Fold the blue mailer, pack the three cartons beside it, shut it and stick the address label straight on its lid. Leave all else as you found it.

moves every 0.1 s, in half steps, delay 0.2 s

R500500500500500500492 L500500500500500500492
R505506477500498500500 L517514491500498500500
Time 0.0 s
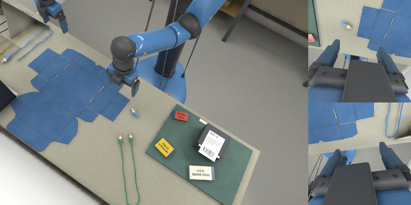C563 R413693437500600500413500550094e477658479 L494684357500600500413500550094e553645407

R513516443500496500500 L539538477500494500500
R518522420500496500500 L554554466500492500500
R519522413500494500492 L559558462500492500492
R521522415500494500500 L557558463500492500500
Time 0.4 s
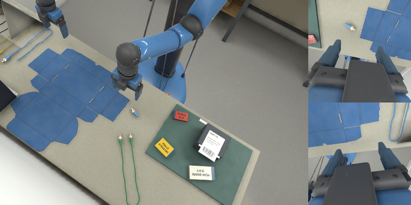C563 R416697427500600500412500548086e476656475 L501691353500600500412500547086e558647407

R519522416499494501492 L557558466500492500492
R518524418497496500500 L556556468499492501500
R518522418499496499492 L556554468499494501492
R518522418500494500500 L540538475499496499500
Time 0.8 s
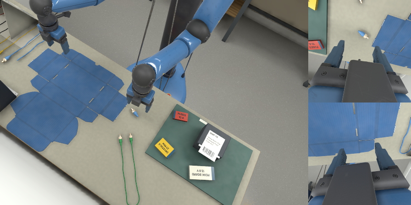C563 R420702408500600500410500544073e474653466 L514705345500600500409499541072e565650406

R518522415499494501492 L518518490499498499492
R518524415497494500500
R518522418497496500492 L499498501500500500492
R513516440499496501500 L499498501
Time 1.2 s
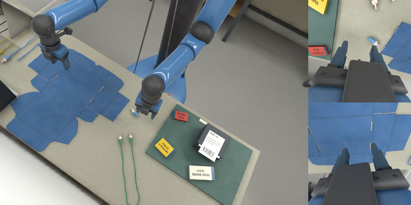C563 R424708389500600501408500540057e471646453 L519710342500600500408500539056e568650406

R507506476500498500492 L501498501500500500492
L501498501
R500498503497500500492 L500498503500500500492
R499498501
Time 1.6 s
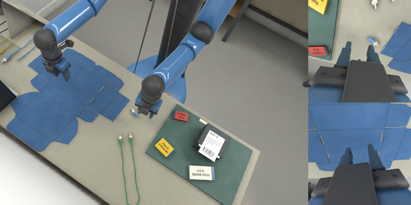C563 R426710381500600501408500539041e470642447 L519710342500600500408500539040e568650406

R499498501500500500492 L500500500500500500492
R500500500
R500500500500500500492 L500500500500500500492
B503498498
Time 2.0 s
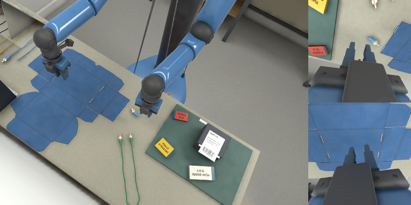C563 R426710381500600500408500539025e470642448 L519710342500600500408500539024e568650405

R501500501500500500493 L500500500500500500493 B508494493
B514490487
R493504499500500500497 L494500500500500500497 B519486481
B524483477
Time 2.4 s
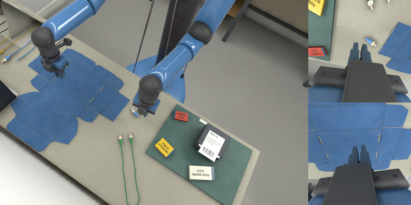C563 R421709383499600500409499541009e466643448 L513709341499600500409499541009e562650404

R496504499501500499497 L496502499500500497497 B527481476
B528480475
B527480475
L502498501 B524482477
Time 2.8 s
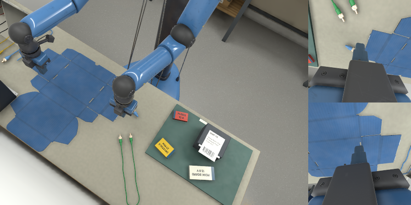C563 R400710387500600500412500547000e450642449 L489710339500600500412500548000e543650398

B520485480
B515489485
B510493491
hold
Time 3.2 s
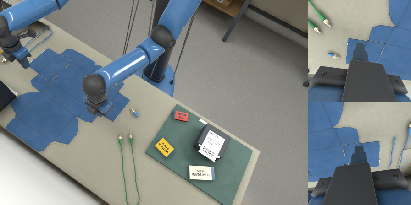C563 R383710392500600500415500553000e437642451 L469710339501600500415501553000e527650394

hold
hold
hold
hold
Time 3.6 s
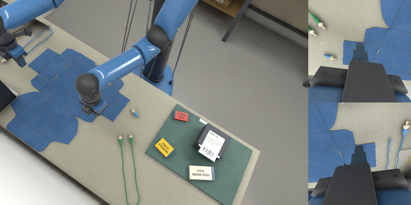C563 R383710393500600500415500553000e436642451 L468710339500600500416500554000e525650394

hold
L497502501
R500510500e500512500 L500512500e500512500
R503526499e500528500 L503526499e500528500
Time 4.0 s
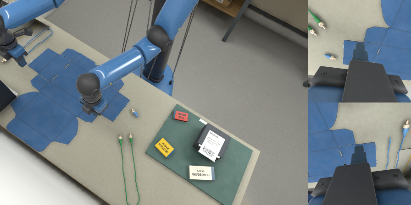C563 R382710393500600500415500553000e436642451 L467710339500600500416501554000e525650394

R503538499e500540500 L503538499e500540500
R500542500e500542500 L500542500e500542500
R497538501e500542500 L500538500e500542500
R499526502e500528500 L499524502e500528500
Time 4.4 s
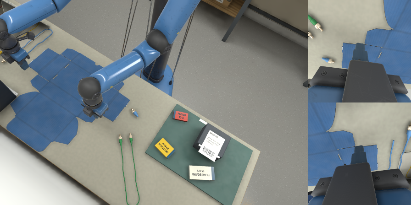C563 R383718393500600500415500553000e436650451 L468718339500600500416500554000e525658394

R500508500e500510500
hold
hold
hold
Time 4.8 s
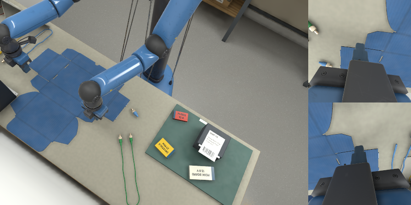C563 R382721393500600500415500553000e436654451 L467721339500600500416500554000e525662394

hold
hold
L501502498
R502502501
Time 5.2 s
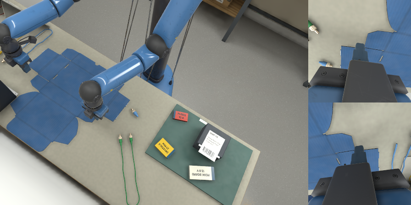C563 R382721393500600500415500553000e436654451 L468721339500600500416500554000e526662394

L500500500
L500500500
R500500500 L500500500500498500500
hold
L500500500
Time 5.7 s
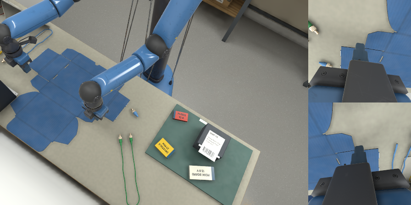C563 R382721393500600500415500553000e436654451 L468721339500600500416500554000e525662394

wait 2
R500500500
hold
R500518500 L499518502
R504552498 L495554504
R507564497 L494564505
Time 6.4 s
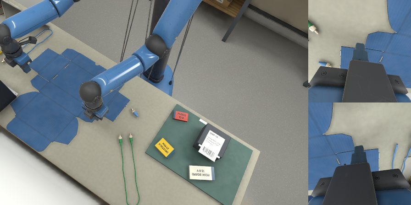C563 R382722393500600500415500553000e436653451 L468722339500600500415500553000e525661394

R504546498 L496546502
R501524498 L497524501
hold
hold
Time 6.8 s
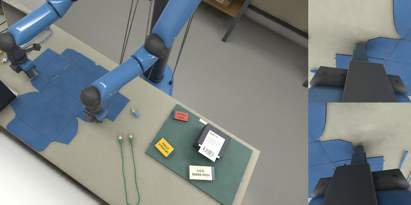C563 R383732392500600501415500553000e434651449 L467732340501600500415501553000e524660393

R508506496 L494506505
R515500493 L486502510
R515494493 L489494509
R507486497 L495488504
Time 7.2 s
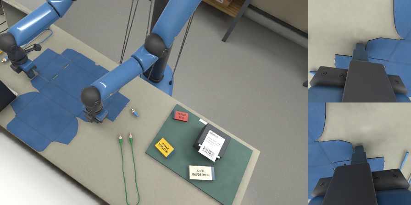C563 R384732392499600500415499553000e435652449 L466732340501600500415501553000e523661393

R508474496498500499500 L494474505
R511466495 L490464508
R516460491 L485458511
R522460486 L478458514
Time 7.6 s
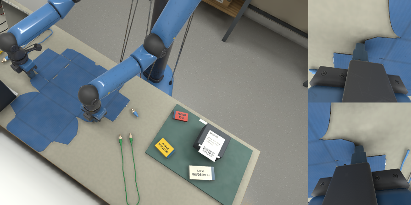C563 R385729391499600500416499554000e437654450 L465729341501600499415501553000e524661394

R529464483 L471462517
R534468479 L466466521
R537474477 L461472524
R540482474 L459480525
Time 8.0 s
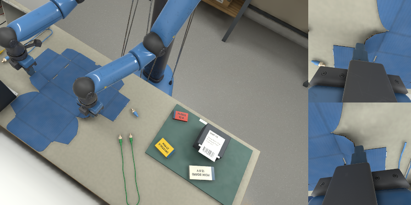C563 R389719389499600500416499554000e440655450 L461720343501600499415501553000e521660395

R543490473 L457488527
R544496472 L455496527
R544506472 L455506527
R543512473 L457512527
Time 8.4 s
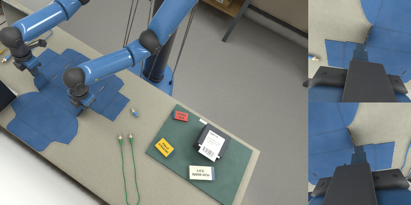C563 R398715383499600500416500554000e444656448 L452715349501600500415501553000e516658395

R540522474 L461522524
R539530476 L461526524
R534538479 L466536521
R526544484 L474544516
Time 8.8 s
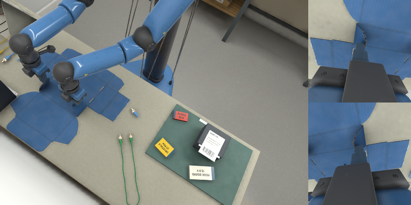C563 R407718377500600500415500553000e448656446 L443718355501600500415501553000e510654396

R512550493 L489550509
R502548501 L499548502
R497530501 L504532498
R498510499
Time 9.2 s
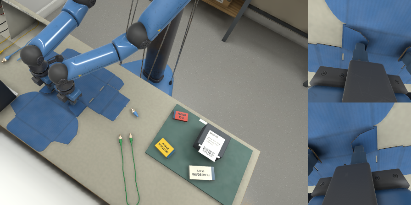C563 R411728375500600500415500553000e448654444 L439728357501600500415501553000e506651395

hold
R493502503 L506502495
R474470516 L526472484
R451438532 L549438468
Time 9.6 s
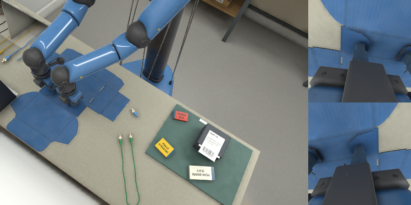C563 R411730375500600500415500553000e448654444 L439730357500600500415500553000e506651395

R433434544 L570434458
R422454561 L589454455
R451480583 L597480489
R496502601 L595502538
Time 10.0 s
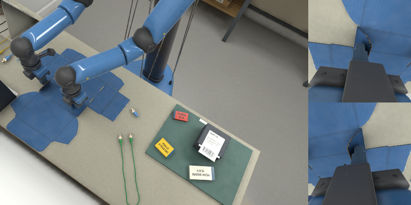C563 R399719382500600500415500553000e443656450 L451719350500600500415500553000e518659396

R525514612 L592512571
R538514614 L590512581
R543514614 L588512584
R542514612 L588514584
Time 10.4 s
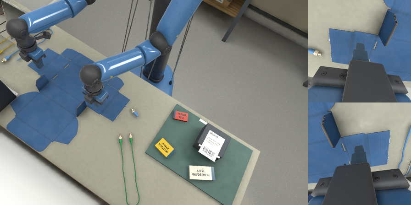C563 R398720405500600499415500553000e452667468 L471720358500600500415500553000e537669409

R541516610 L586516583
R540516608 L581516580
R526510571 L555510555
R511504527
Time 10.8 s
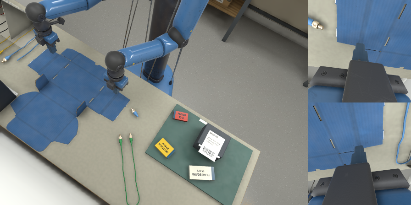C563 R407723430500600499415500553000e467673486 L490723377500600499415500553000e558673425

R501502503 L502502501
hold
hold
L500498500
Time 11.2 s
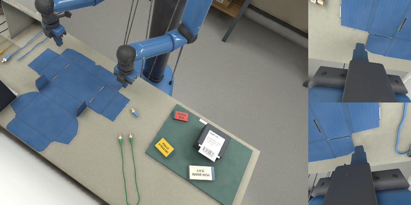C563 R410724436500600500415500553000e469673489 L495724382500600500415500553000e561673427

hold
L502496501
R502498501
hold
